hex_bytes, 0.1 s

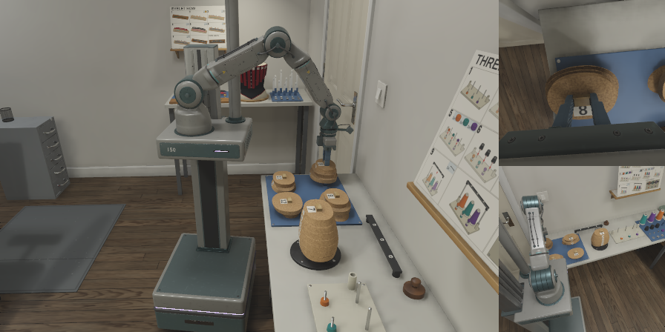R 320 650 1437, 0 100 0, 1 0 -100, 27. Base. Camera 740, -1 42 91, 100 2 0

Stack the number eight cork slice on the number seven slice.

801800796800800800D8C800800800
